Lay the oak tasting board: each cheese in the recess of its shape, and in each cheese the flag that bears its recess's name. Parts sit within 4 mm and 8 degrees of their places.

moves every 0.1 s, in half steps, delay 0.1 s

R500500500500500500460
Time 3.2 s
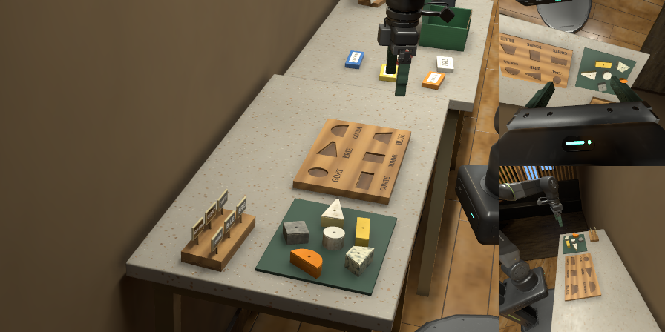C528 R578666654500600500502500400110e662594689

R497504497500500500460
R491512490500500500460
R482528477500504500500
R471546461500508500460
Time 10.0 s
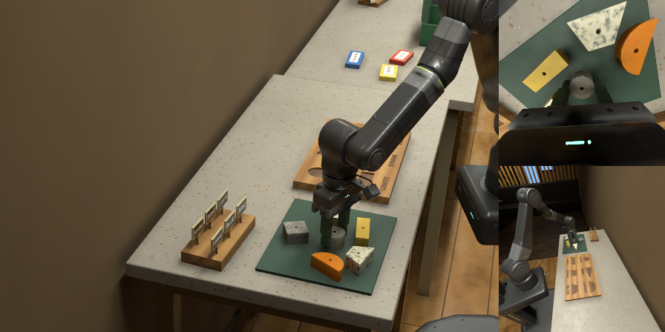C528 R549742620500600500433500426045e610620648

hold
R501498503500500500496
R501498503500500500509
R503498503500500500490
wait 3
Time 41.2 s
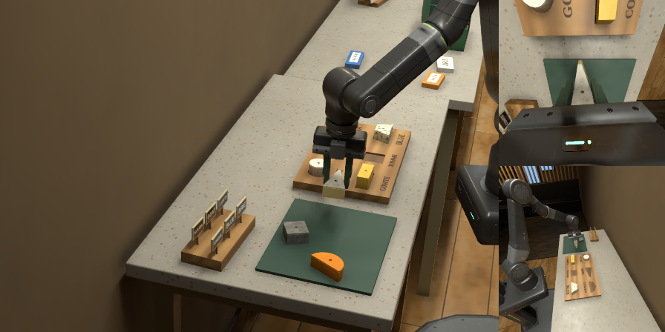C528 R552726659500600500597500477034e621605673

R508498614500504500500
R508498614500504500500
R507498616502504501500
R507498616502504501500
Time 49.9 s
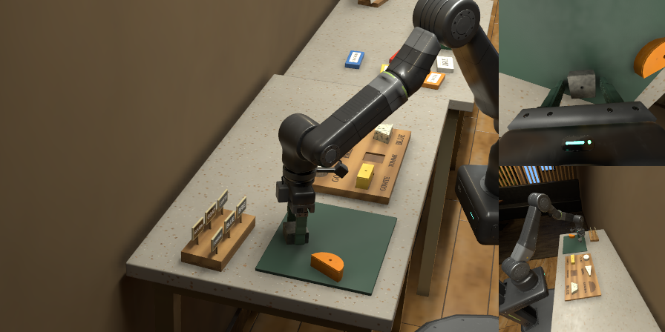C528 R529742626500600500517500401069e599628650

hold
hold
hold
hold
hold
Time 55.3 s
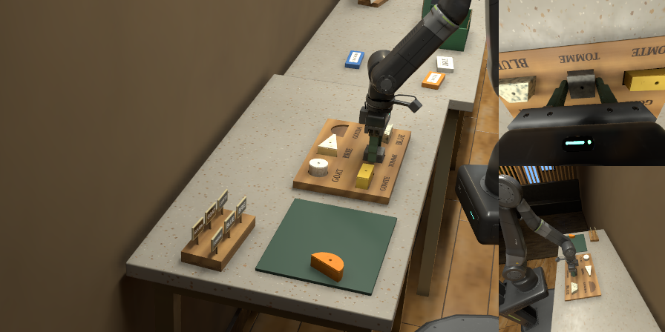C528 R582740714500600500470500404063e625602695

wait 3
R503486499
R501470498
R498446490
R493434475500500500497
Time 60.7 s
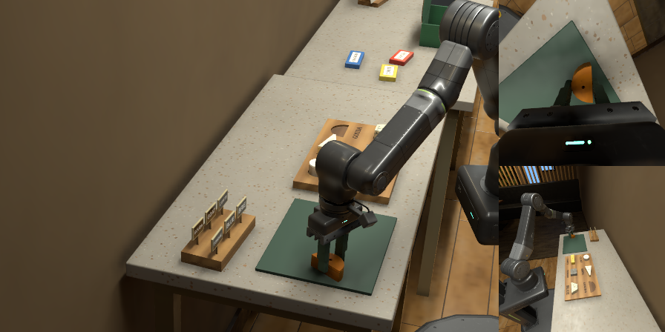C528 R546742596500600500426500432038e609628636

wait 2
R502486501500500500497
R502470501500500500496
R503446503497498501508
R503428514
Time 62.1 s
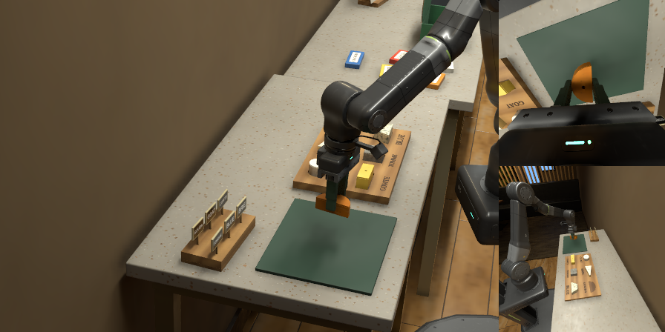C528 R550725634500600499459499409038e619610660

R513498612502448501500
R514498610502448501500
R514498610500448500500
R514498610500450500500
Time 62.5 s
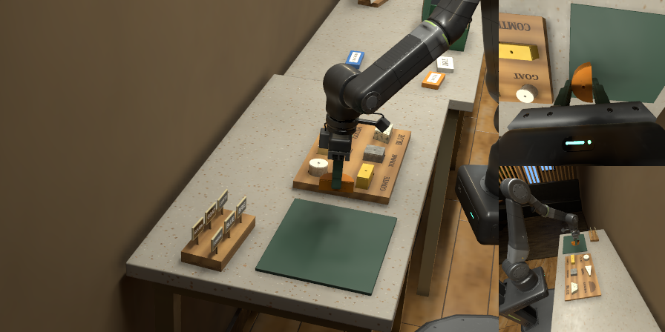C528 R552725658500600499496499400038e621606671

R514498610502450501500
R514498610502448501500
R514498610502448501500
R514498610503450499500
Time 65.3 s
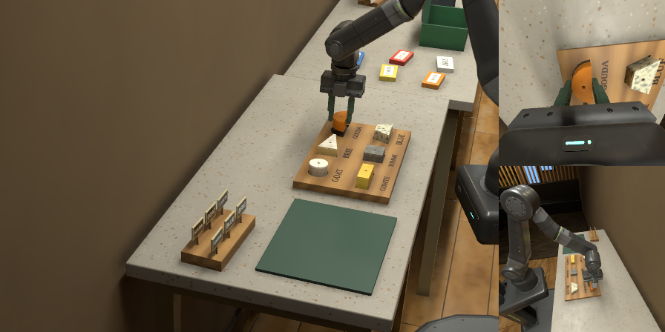C528 R563735753500600500595500470038e614610714

hold
hold
R501506498
R499512497
R499516497
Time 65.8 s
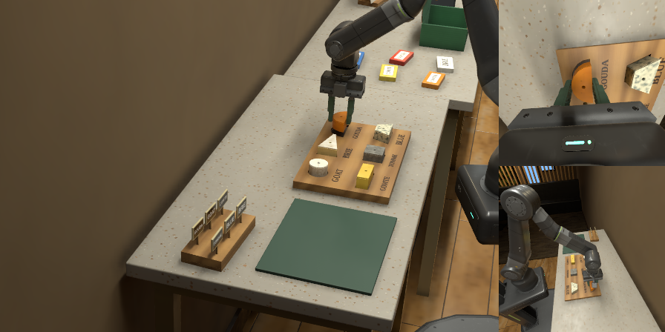C528 R563736753500600500595500470038e613610714

R501516498
R503514499
R503508499
R503504499
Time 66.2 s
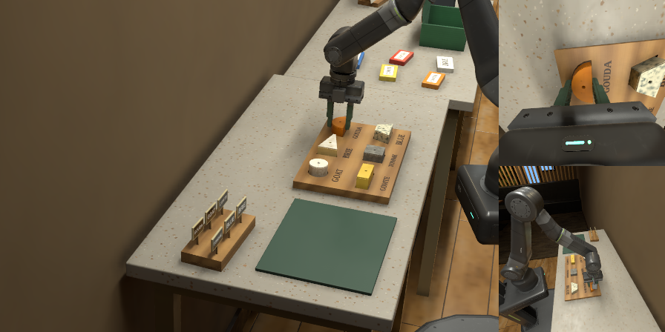C528 R563739753500600500595500470038e611612715

hold
hold
R503500499500500500516
hold
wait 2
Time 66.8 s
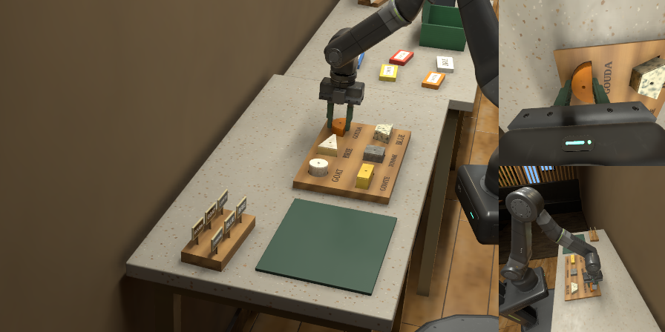C528 R563740753500600500595500470046e611612715

hold
R501498498
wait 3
R503486499
R501470498
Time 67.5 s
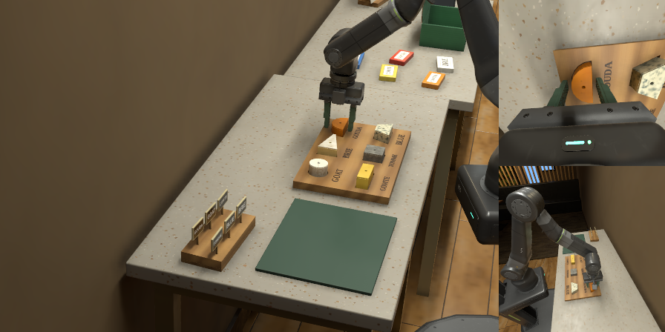C528 R563740753500600500595500470054e611611714

R499444497
R495426491500500500470
R475422472
R453432452500502500500
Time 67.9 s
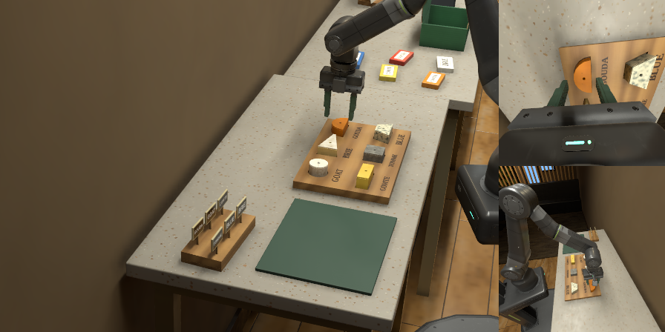C528 R562727752500600500595500470054e618607710

R434456435503502499500
R425478426503502499500
R422494423
R421498425500502500500
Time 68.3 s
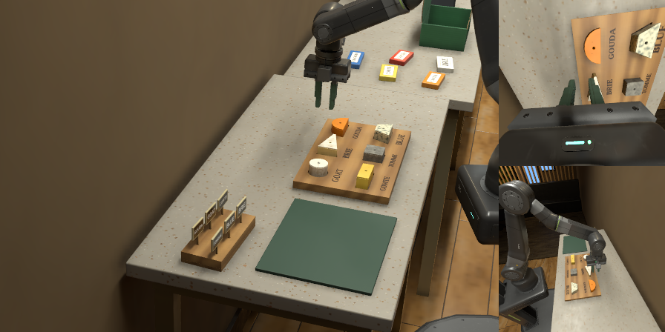C528 R547719738501600501595500469024e614608703

R421500425500504500500
R422500423
R424498424502502501500
R424498424502502501500
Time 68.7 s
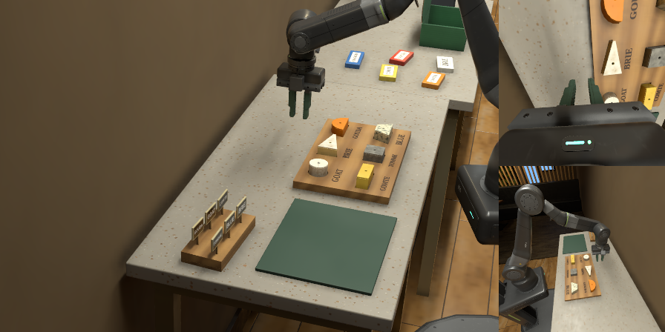C528 R530720722501600502594499467024e604614696

R422500423
R422500423500502500500
R423498426502504501500
R425498426
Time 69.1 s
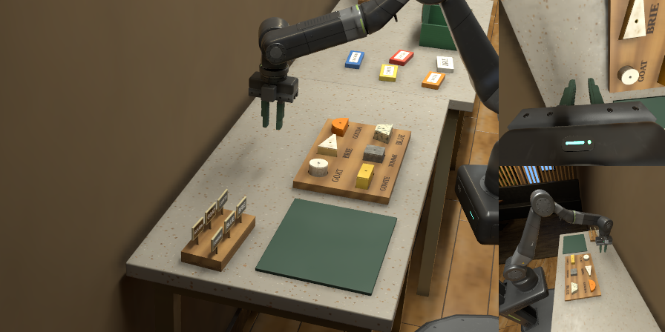C528 R513720705502600503594499465024e593622688

R434498435
R447500447
R463498465
R477498477
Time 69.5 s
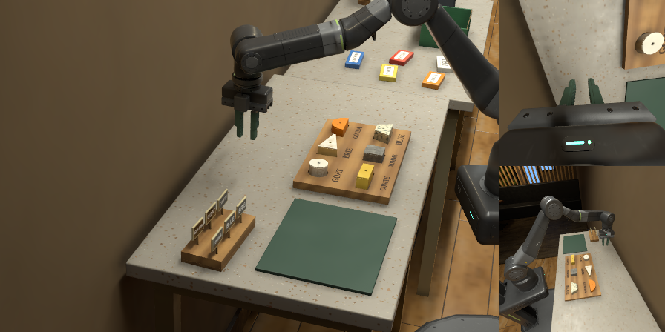C528 R499720692502600504593500464024e585631683

R489498489
hold
hold
hold
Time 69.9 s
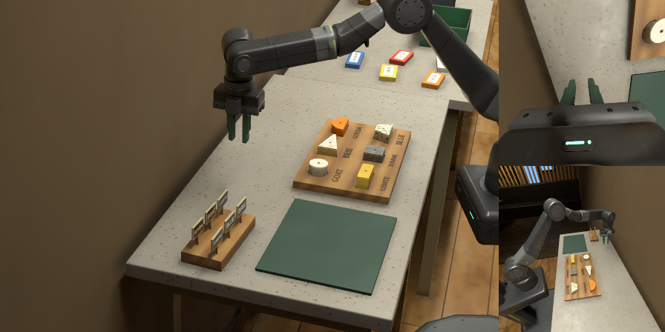C528 R497720690501600504593500464024e584632682

hold
hold
R503498503
hold
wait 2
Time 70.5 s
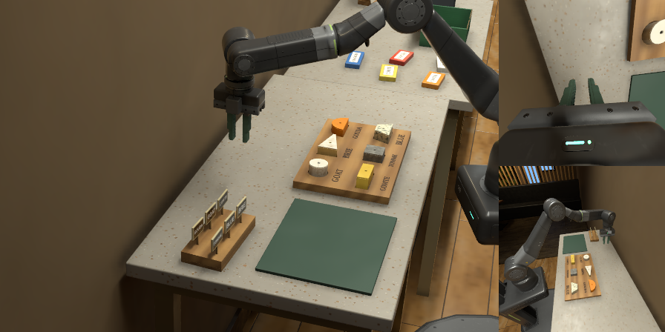C528 R497719691501600504593500464024e584632682

hold
B501505500
B502515500
B503527500
B504537500
B505545500
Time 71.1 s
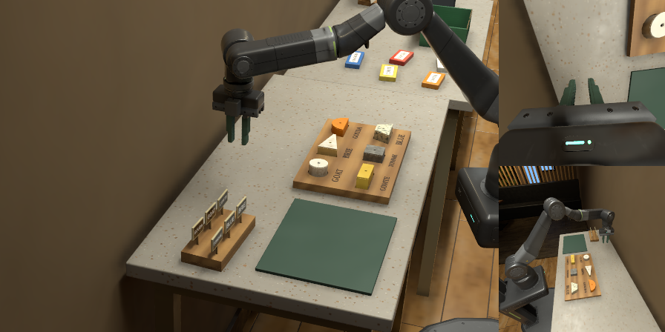C528 R496719683501600503593500464024e583632672

B506553500
B507559500
B508564500
B508567500
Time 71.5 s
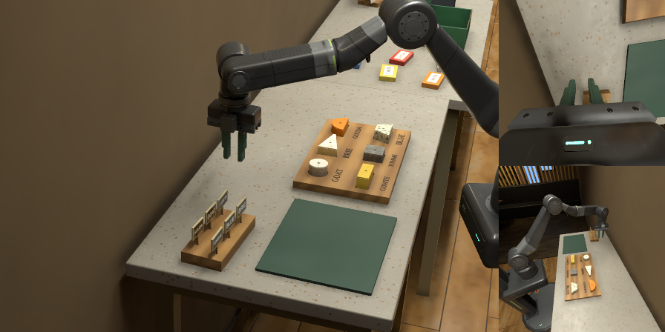C528 R494719660501600503593500464024e581632648

B508568501
B508567501
B508564500
B507560500
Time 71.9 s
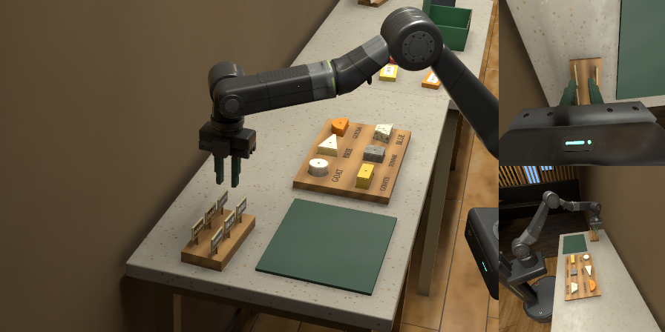C528 R491719630501600504594500465024e578632619

B507554500
B506547500
R501500503 B505538500
B503529500
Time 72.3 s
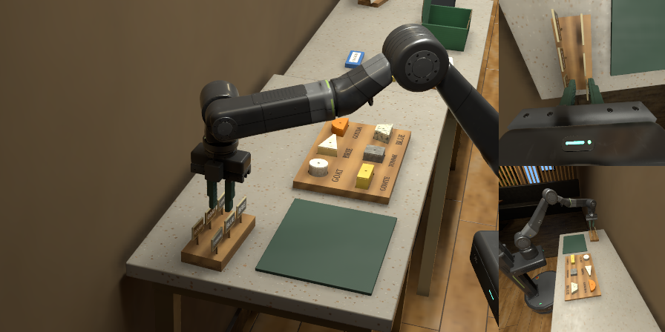C528 R489720608501600504594500465024e576632598

B502518500
hold
hold
hold
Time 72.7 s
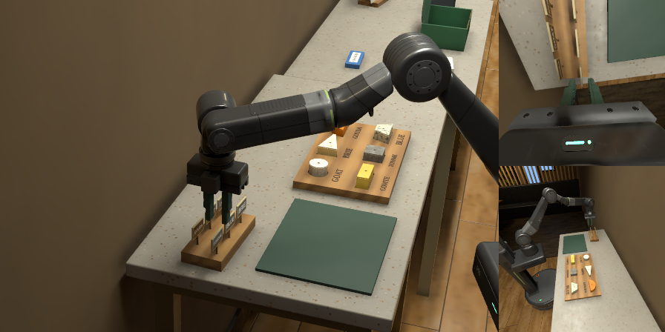C528 R488720602501600504594500465024e575632594

hold
hold
hold
hold
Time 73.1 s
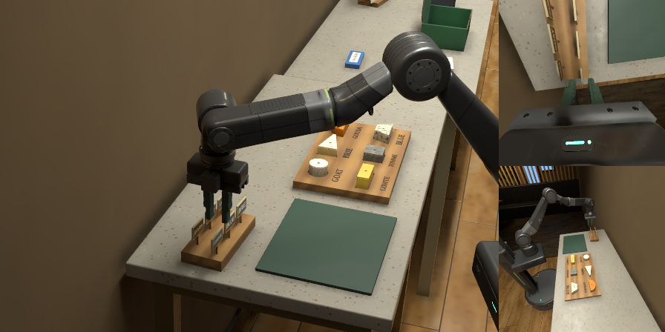C528 R488720602501600504594500465024e575632594

R501514498
R499530497
R499546497500502500500
R501552498
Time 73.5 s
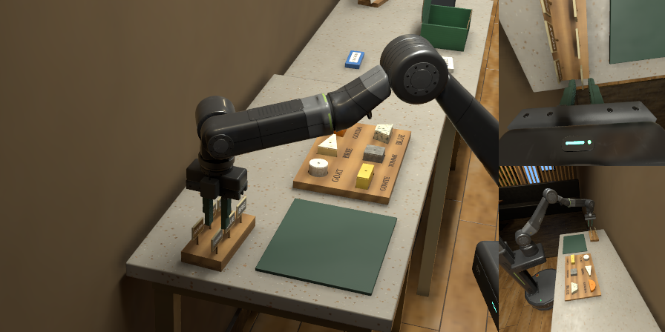C528 R488726602502600504593500464024e573634593

R500544500
R502528501
R504512502
hold
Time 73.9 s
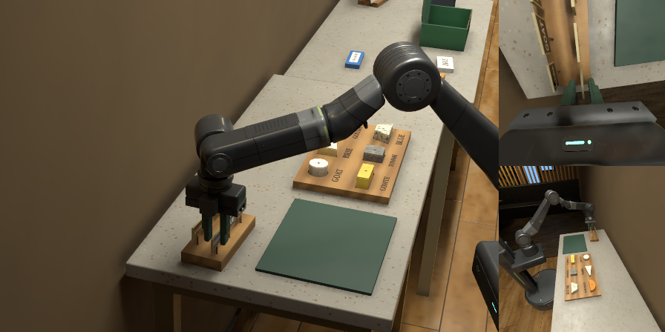C528 R488733601502600504593500464024e571637593

hold
R500498500500500500476
hold
hold
hold
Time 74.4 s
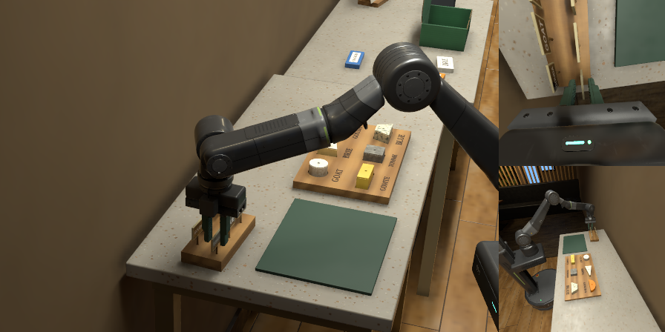C528 R487733601502600504593500464009e571637593

hold
hold
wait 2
R502486501
R502470501
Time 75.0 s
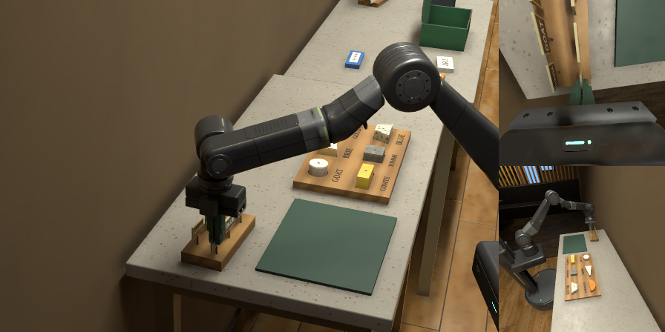C528 R487732602502600504593500464003e571636593

R504444502
R506424502
R513408514
R526408531
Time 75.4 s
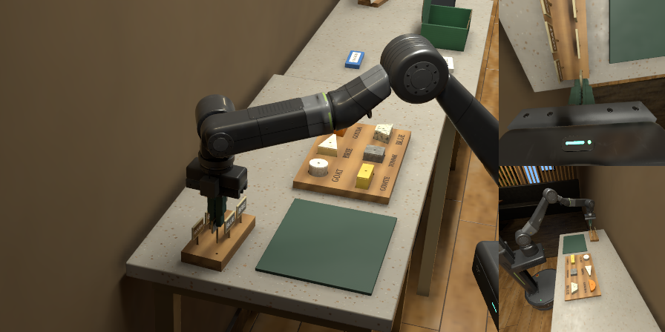C528 R488717603501600504593500464003e576631594

R545426552
R561454572500498500500
R571478583497498501500
R572492585
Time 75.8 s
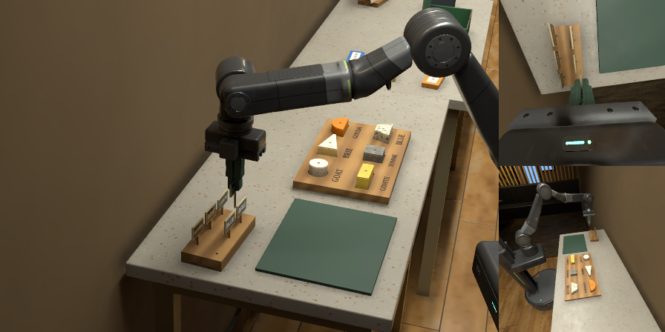C528 R500706616501600503594500465003e587620601

R572498585
R572498585500498500500
R572498585498498499500
R572498585497498501500
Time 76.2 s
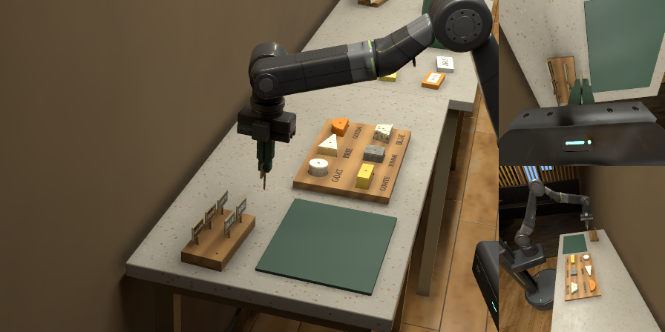C528 R515706635500600501594500466003e597612609

R572498585
R573498583500498500500
R573498583498498499500
R571498583497498501500
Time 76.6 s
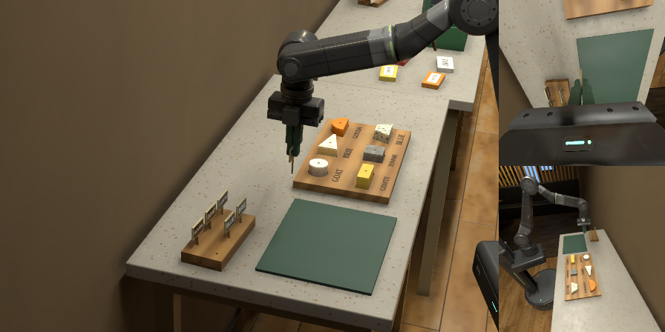C528 R530706653500600500594500467003e606608616

R570498585
R573498583500498500500
R573498583500498500500
R573498583498498499500
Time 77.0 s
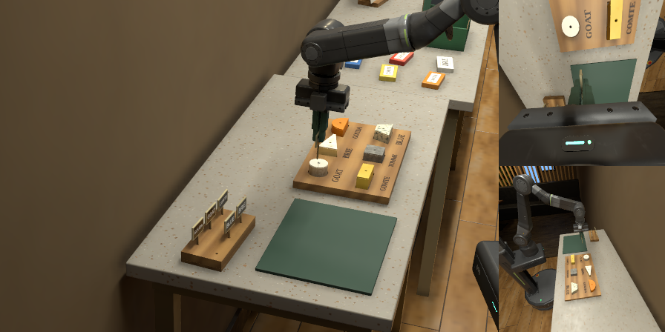C528 R545706671499600498595500468003e613605623

R573498583498498499500
R573498583
R571498583499498502500
R571498583
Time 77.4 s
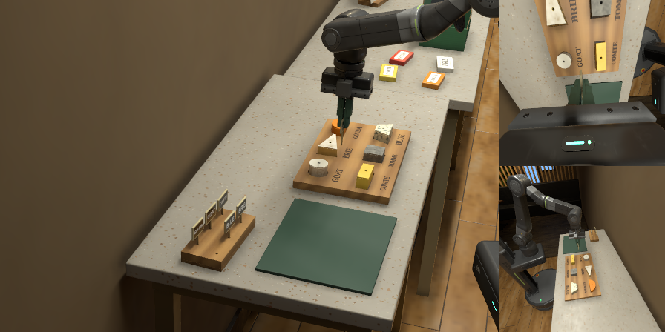C528 R561706689499600496595500469003e618605631

R571500583498498499500
R571504583
R568518579500500500500
R563534571
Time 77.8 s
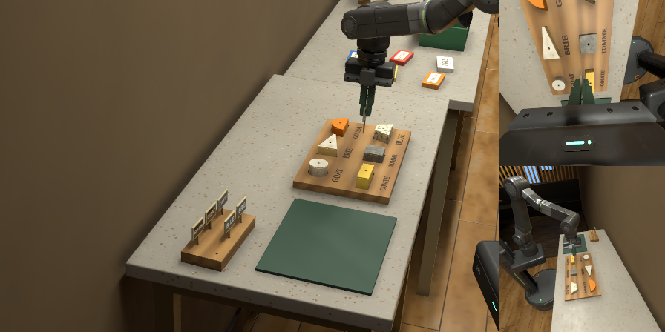C528 R576708707498600495595500470003e621607640

R544552549500500500500
R525560528
R511550511
R506532502
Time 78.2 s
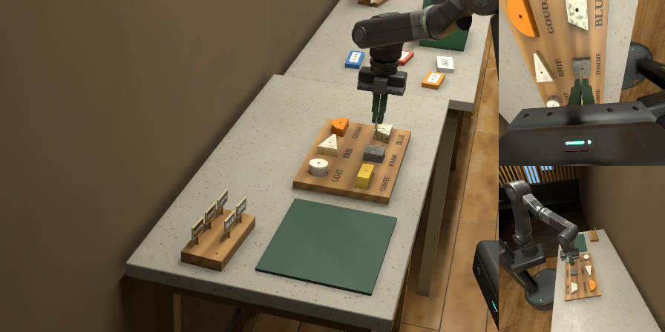C528 R582719715499600495595500470003e619611648

R503514499
hold
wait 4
R500498496
hold
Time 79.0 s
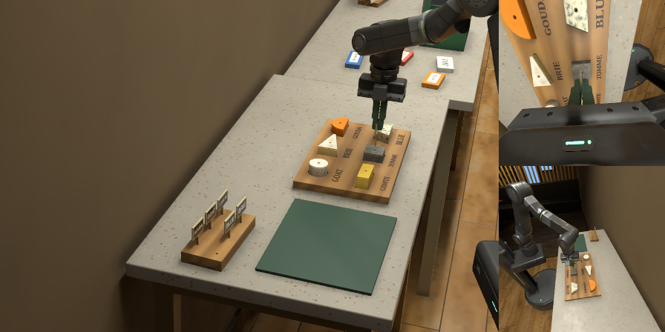C528 R582721715499600495595500470003e619612649

hold
hold
hold
R501502498
R502506496
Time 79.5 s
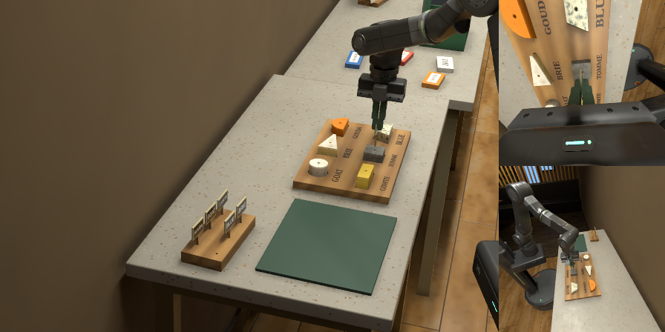C528 R582721715498600495595500470003e619612649

R502510496
R501510498
R501510498
R501510498
